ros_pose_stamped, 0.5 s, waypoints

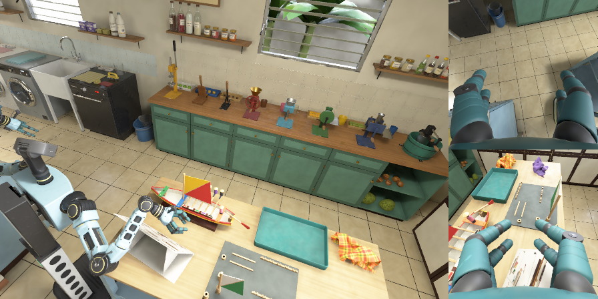R 314 -663 337, 37 -72 -58, -90 -44 -1, 36, tips 19 -26 131, 19 26 131, -19 26 131, -19 -26 131. L 231 613 395, 62 10 -78, 7 -99 -7, 112, tips 19 66 131, 19 -66 131, -19 -66 131, -19 66 131. Base. Camera -175 -1117 1358, 68 38 -62, 55 -83 8
right_pose: {position: {x: 0.3140, y: -0.6627, z: 0.3372}, orientation: {x: 0.755, y: -0.471, z: 0.390, w: 0.236}}
right_gripper: {position: 0.0360}
right_thumb: {thumb_x: 0.0187, thumb_y: -0.0260, thumb_z: 0.1311}
right_index: {index_x: 0.0186, index_y: 0.0262, index_z: 0.1311}
right_middle: {middle_x: -0.0186, middle_y: 0.0262, middle_z: 0.1310}
right_ring: {ring_x: -0.0186, ring_y: -0.0261, ring_z: 0.1311}
left_pose: {position: {x: 0.2312, y: 0.6134, z: 0.3952}, orientation: {x: -0.943, y: -0.023, z: -0.329, w: 0.047}}
left_gripper: {position: 0.1117}
left_thumb: {thumb_x: 0.0186, thumb_y: 0.0661, thumb_z: 0.1310}
left_index: {index_x: 0.0186, index_y: -0.0661, index_z: 0.1310}
left_middle: {middle_x: -0.0186, middle_y: -0.0661, middle_z: 0.1310}
left_ring: {ring_x: -0.0186, ring_y: 0.0661, ring_z: 0.1310}
base: {forward: 0.0000, left: 0.0000, turn_left: 0.000}

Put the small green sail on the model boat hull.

right_pose: {position: {x: 0.2666, y: -0.8522, z: 0.2369}, orientation: {x: 0.702, y: -0.547, z: 0.361, w: 0.279}}
right_gripper: {position: 0.0363}
right_thumb: {thumb_x: 0.0187, thumb_y: -0.0262, thumb_z: 0.1311}
right_index: {index_x: 0.0186, index_y: 0.0262, index_z: 0.1310}
right_middle: {middle_x: -0.0186, middle_y: 0.0269, middle_z: 0.1309}
right_ring: {ring_x: -0.0186, ring_y: -0.0262, ring_z: 0.1311}
left_pose: {position: {x: 0.2311, y: 0.6127, z: 0.3956}, orientation: {x: -0.943, y: -0.023, z: -0.329, w: 0.047}}
base: {forward: -0.0001, left: -0.0001, turn_left: 0.000}
